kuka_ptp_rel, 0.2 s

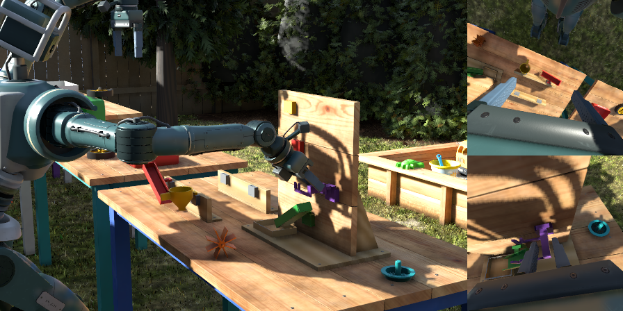R joints 83 89 -85 83 -94 41 5, 524 -616 189, 73 -13 -67, -16 -99 1, 28. L joints 155 3 -115 67 -24 104 -124, 352 -6 499, 0 0 -100, 0 100 0, 110. Torso joints 262. Base. Camera -640 -1830 594, 59 78 -19, 80 -60 -1

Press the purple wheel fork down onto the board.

R: PTP_REL {A1 0.53, A2 1.69, A3 1.03, A4 3.28, A5 -1.51, A6 2.23, A7 1.38}
R: GRIP(22.1)
